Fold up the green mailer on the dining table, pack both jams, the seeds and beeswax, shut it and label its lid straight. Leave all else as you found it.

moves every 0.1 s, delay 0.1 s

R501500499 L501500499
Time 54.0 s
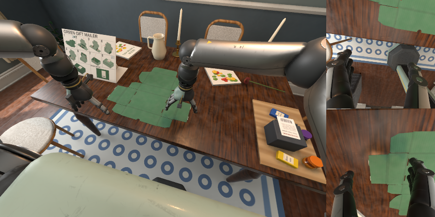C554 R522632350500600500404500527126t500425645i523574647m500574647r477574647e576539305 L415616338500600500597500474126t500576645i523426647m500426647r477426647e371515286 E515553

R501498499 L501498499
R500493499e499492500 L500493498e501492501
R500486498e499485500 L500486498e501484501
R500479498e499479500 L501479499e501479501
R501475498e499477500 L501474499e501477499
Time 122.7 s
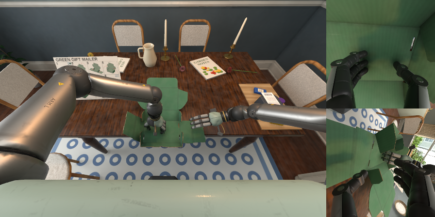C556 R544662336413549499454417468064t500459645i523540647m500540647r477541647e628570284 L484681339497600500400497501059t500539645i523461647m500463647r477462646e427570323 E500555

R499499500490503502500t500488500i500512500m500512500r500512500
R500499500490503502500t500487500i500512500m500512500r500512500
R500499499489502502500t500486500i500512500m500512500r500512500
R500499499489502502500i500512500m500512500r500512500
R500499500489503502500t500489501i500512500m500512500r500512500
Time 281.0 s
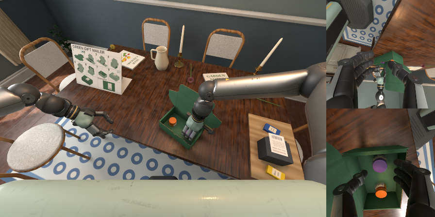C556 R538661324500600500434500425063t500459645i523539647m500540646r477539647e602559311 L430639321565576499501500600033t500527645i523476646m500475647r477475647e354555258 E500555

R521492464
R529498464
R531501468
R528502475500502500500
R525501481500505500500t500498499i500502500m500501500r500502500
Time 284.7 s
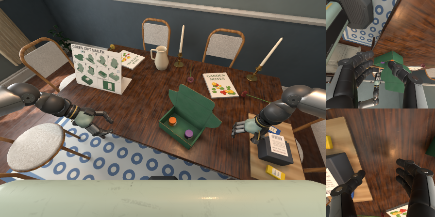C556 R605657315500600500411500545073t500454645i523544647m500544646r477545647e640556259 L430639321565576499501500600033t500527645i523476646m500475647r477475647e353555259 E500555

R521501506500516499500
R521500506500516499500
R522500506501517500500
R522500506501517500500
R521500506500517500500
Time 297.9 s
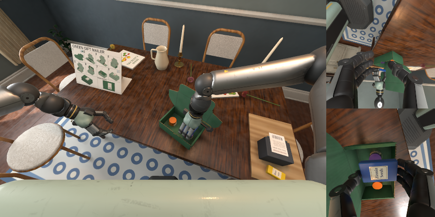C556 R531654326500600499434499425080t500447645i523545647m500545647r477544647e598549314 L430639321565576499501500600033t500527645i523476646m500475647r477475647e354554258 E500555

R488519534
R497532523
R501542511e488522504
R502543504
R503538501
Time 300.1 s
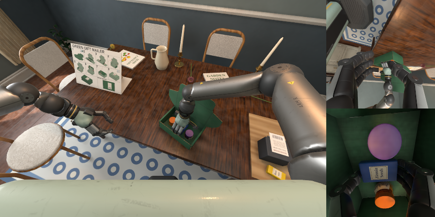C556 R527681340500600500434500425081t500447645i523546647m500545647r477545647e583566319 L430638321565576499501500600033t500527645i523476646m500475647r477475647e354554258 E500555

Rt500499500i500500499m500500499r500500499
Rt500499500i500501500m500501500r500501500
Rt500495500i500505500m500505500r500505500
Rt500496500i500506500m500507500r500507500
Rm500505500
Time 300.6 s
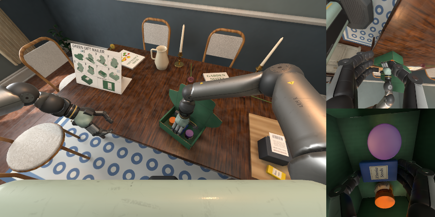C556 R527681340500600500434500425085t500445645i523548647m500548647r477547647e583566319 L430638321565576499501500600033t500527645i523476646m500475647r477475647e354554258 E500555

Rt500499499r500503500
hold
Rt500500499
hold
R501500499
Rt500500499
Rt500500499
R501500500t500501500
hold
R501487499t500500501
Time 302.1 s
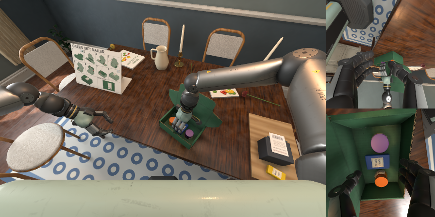C556 R526661336500600500434500425091t500444645i523553646m500552647r477553647e588555319 L430638321565576499501500600033t500527645i523476646m500475647r477475647e354554258 E500555

R519490460
R530497459
R537500460
R539501461e536497477
R538501463
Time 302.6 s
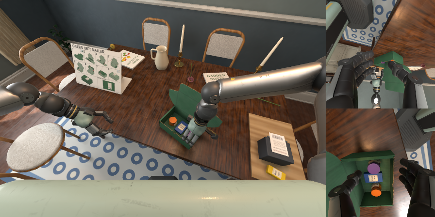C556 R540657315500600500434500425089t500445645i523553646m500552647r477553647e603552311 L430638321565576499501500600033t500527645i523476646m500475647r477475647e354554258 E500555

R536501466500501500500
R536501470500504499500t500497500i500504500m500504500r500504500
R537501476499507499500t500495500i500505500m500506500r500505500
R539501480499511500500i500505500
R540501483500515500500
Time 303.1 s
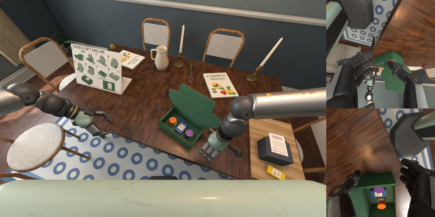C556 R560657299500600500428500431096t500443645i523556647m500556647r477556647e623553294 L430639321565576499501500600033t500527645i523476646m500475647r477475647e354554258 E500555

R540501486500517500500
R538500489500518500500
R537500490500518500500
R536501490500517499500
R536501489500517499500
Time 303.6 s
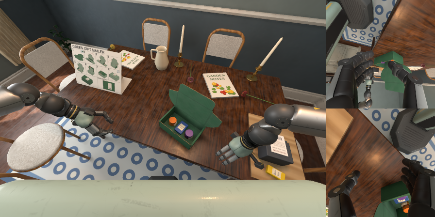C556 R581657292499600500409499458100t500441645i523558647m500558647r477557647e639555264 L430639321565576499501500600033t500527645i523476646m500475647r477475647e353554259 E500555

R537500489500518500500
R538500488500519500500
R536501488500518499500
R535501488500518499500
R536500488500518500500
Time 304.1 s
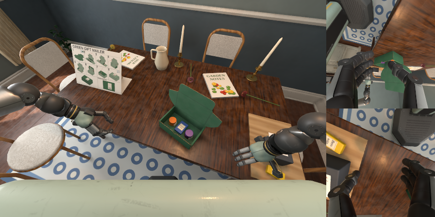C556 R601657287500600500400500491100t500441645i523558647m500558647r477557647e643557236 L430639321565576499501500600033t500527645i523476646m500475647r477475647e353555259 E500555

R536500488500517500500
R535501488500517499500e496495474
R536501488500518499500e496490478
R536500488500518500500e495493478
R537500489500518500500e495497479
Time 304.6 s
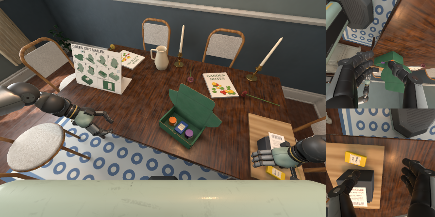C556 R621656280500600500403500525100t500441645i523558647m500558647r477557647e641556218 L430639322565576499501500600033t500527645i523476646m500475647r477475647e353555259 E500555

R536500488500518500500e494502482
R536500488500518499500
R536501490500518499500
R528501491500514500500
R512500496
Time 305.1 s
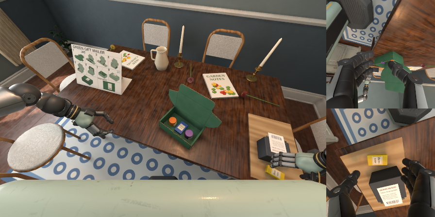C556 R641657275500600500417500556100t500441645i523558647m500558647r477557647e638556209 L430640322564576499501500600033t500527645i523476646m500475647r477475647e353555260 E500555

hold
Re501496501
hold
hold
hold
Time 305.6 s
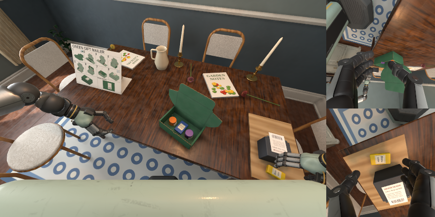C556 R643656274500600500419500558100t500441645i523558647m500558647r477557647e638554208 L430639322564576499501500600033t500527645i523476646m500475647r477475647e353554259 E500555

hold
R500501499
R499502499
hold
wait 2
R498519499500499500500
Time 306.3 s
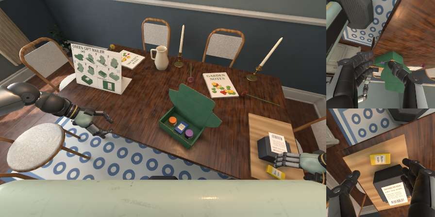C556 R642656274500600500419500558100t500441645i523558647m500558647r477557647e638554208 L430639322564576499501500600033t500527645i523476646m500475647r477475647e353554259 E500555

R496538498501498499500
R497543498
R500538499e504505516
R500532499e504505517
R500525499e503503514
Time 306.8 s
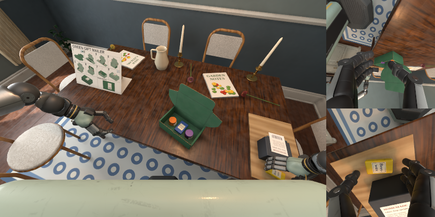C556 R641673274500600500418500557100t500441645i523558647m500558647r477557647e640556216 L430639322564576499501500600033t500527645i523476646m500475647r477475647e353554259 E500555

R499515498e501504508
hold
hold
Rt500504500i500498500m500499500r500499500
Rt500507500i500495500m500496500r500495500
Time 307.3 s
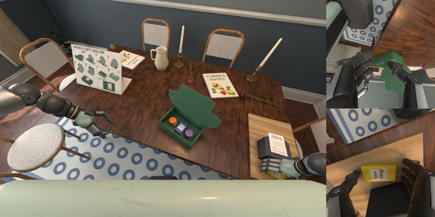C556 R641680274501600500418500557100t500441645i523558647m500558647r477557647e641558220 L430639322564576499501500600033t500527645i523476646m500475647r477475647e353555259 E500555

Rt500510500i500491500m500492500r500492500
Rt500510500i500489500m500490500r500489500
Rt500508500i500488500m500489500r500488500
Ri500495500m500489500r500489500
Rt500505500i500495500m500496500r500499500
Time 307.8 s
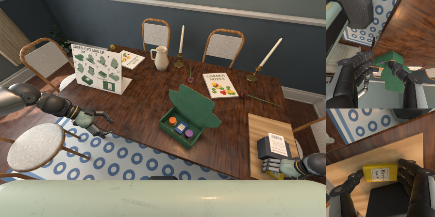C556 R641680274501600500418500557080t500451645i523547647m500548647r477547647e641558219 L430639322564576499501500600033t500527645i523476646m500475647r477475647e353555259 E500555

Rt500497500i500499500m500500499r500499500
Rt500504501i500496500m500498500r500497500
Rt500510500i500493500m500494500r500493500
R500498499t500514500m500492500r500492500
R500480499t500516498i500490499m500489499r500489499
R500462500t500516499
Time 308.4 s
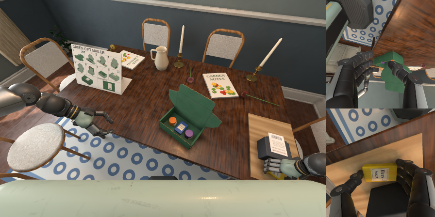C556 R641679273501600500418500557076t500451645i523542647m500545647r477544647e641557219 L430639322564576499501500600033t500527645i523476646m500475647r477475647e353555259 E500555

R499454499t500516499m500489499r500489499
R499455499e494497480
R500473499i500493500
hold
hold
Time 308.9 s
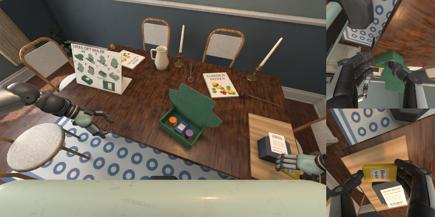C555 R642658274501600501418500557075t500451645i523540646m500544646r477543647e638554208 L430639322565576499501500600033t500527645i523476646m500475647r477475647e354554259 E500555

R500501499
R499498499
R496485500500498500500
R491473501500496500500e499488498 Le500499500
R480479505500490500500e501482506
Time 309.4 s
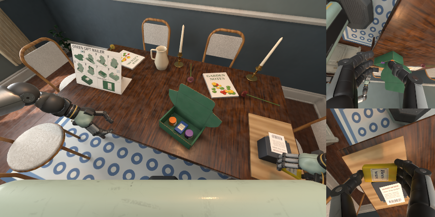C556 R640654274501600501416500555075t500451645i523540647m500544646r477543647e637554207 L430639322564576499501500600033t500527645i523476646m500475647r477475647e353555259 E500555

R469493508499485500500e505486513
R464500510499483500500e506496516
R465501511500483501500e505503518
R465502510500483501500
R465502509500483500500
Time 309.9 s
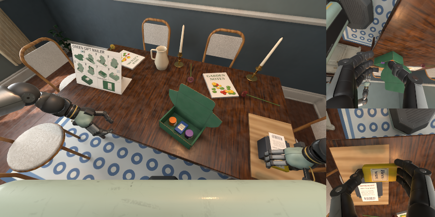C556 R623650279500600500404500529075t500451645i523540647m500544646r477543647e640549214 L430639322564576499501501600033t500527645i523476646m500475647r477475647e353554259 E500555

R465502509500483500500
R466501510500483500500
R465501511500482501500
R465502511500483501500
R464502510500483500500
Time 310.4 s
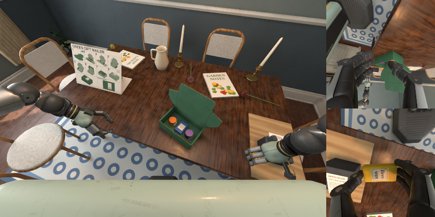C556 R604650285500600500400500496075t500451645i523540647m500544646r477543647e643552228 L430639322564576499501500600033t500527645i523476646m500475647r477475647e353555259 E500555

R465502510500483500500
R466501510500483500500
R464501510500482501500
R465502510500483501500e492506546
R466502510501483500500
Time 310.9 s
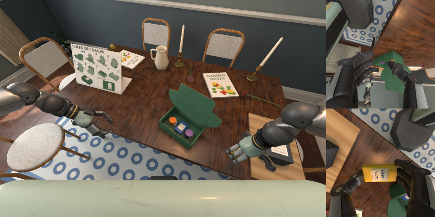C556 R585651291499600499407499463075t500451645i523540647m500544646r477543647e642557251 L430639321564576499501500600033t500527645i523476646m500475647r477475647e353555259 E500555

R465501510501482500500
R464502508500483500500e482505549
R462501511500483500500e475498555
R462501513500484500500e471491555
R462502516500486501500e466486552
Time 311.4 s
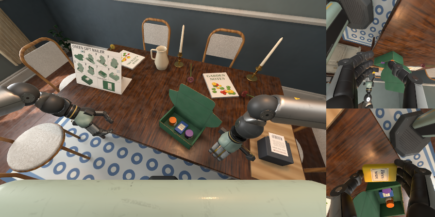C556 R565652298500600500424500435075t500451645i523540647m500544646r477543647e633560278 L430639321564576499501500600033t500527645i523476646m500475647r477475647e353555259 E500555

R464502519500490501500e465484546
R466501523500494500500e464488541
R467501528500497500500e462486537
R467502530e462489532
R464502534e462493529
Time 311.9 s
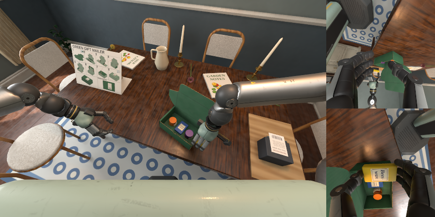C556 R546653311500600499434500425075t500451645i523540647m500544646r477543647e614553303 L430639321565576499501500600033t500527645i523476646m500475647r477475647e354555258 E500555

R463503536
R465503537
R471507537
R481512535
R490523529
